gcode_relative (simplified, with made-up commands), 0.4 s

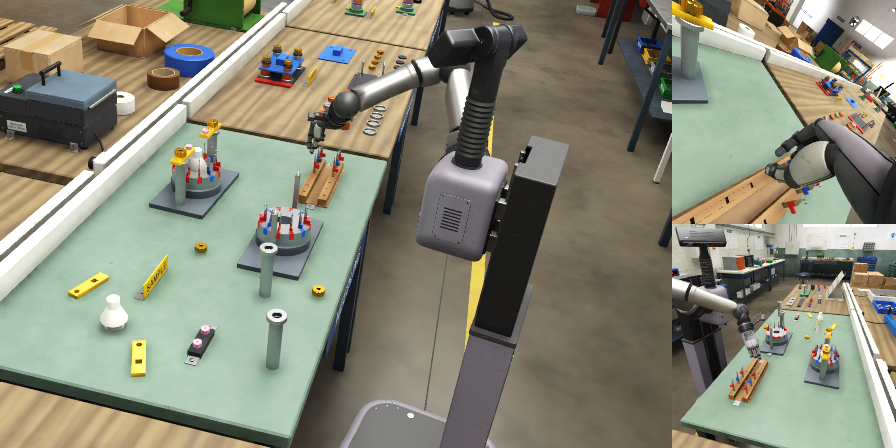R 519 -254 123, 18 14 -97, 64 -77 0, 6, tips 13 26 105, 13 53 106, 6 37 62, -9 34 55. Base. Camera -157 1504 1000, 27 -82 -51, -92 -37 11

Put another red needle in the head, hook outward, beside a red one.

G91 G1 X-2.8 Y-27.7 Z-22.0 A0.3 B0.1 C-22.2 S5.8
